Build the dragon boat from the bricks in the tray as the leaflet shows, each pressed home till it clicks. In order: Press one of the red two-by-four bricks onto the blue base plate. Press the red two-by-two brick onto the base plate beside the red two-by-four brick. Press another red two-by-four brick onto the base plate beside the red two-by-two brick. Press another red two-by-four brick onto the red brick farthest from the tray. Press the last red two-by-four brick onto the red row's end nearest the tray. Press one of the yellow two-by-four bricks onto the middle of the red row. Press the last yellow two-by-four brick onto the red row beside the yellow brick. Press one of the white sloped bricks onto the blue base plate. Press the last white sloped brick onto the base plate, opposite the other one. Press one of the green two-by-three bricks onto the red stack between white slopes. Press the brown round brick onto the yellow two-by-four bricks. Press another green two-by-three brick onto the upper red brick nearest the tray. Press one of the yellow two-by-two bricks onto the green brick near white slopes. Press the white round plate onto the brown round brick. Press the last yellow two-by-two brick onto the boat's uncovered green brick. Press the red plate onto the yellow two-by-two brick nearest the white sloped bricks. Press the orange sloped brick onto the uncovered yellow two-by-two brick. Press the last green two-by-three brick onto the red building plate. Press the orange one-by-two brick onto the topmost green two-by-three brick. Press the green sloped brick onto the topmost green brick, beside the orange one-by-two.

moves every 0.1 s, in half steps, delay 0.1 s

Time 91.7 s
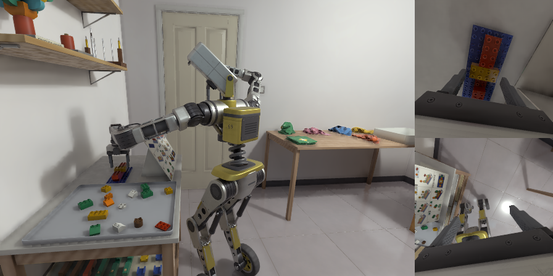C514 R515518606500600500576500566110e585482609 L378608514500600502599500515076e417549454

L516488415500500500504
L519492399
L519496393
L522498391
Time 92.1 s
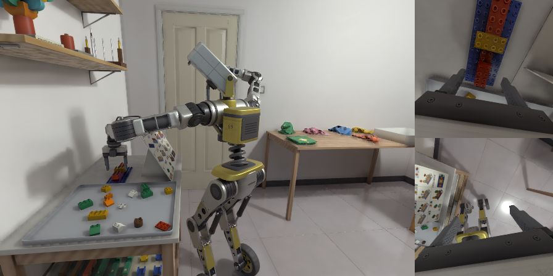C514 R515518606500600500576500566110e585482609 L382606495499600501599500515080e422533437

L522498389498498498500e539404453
L520498389
L520500391
L522500391
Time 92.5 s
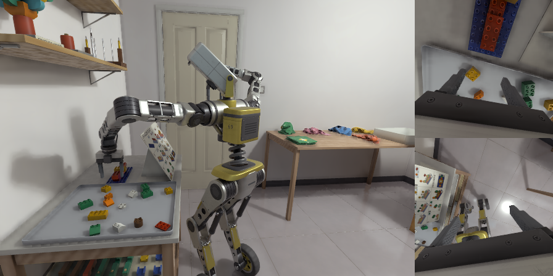C514 R515518606500600500576500566110e585483609 L387606468500600501599500516080e431513429

L520500391
L520502389
L520502389
L522504391498498500500
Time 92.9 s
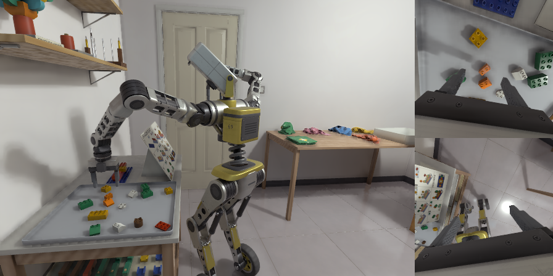C514 R515518606500600500576500566110e585483609 L392606444500600501599500516080e440503425

L521506393
L519508397e532500478
L516510407
L513514429
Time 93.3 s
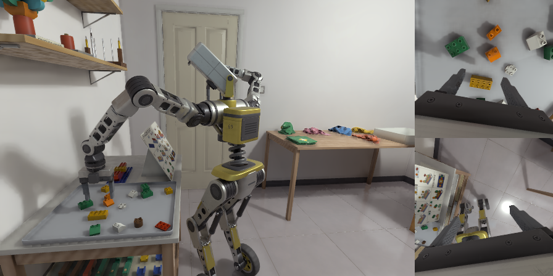C514 R515518606500600500576500566110e585482609 L395608425500600500599500517080e446502421

L509518455
L503516480
L500510494
hold
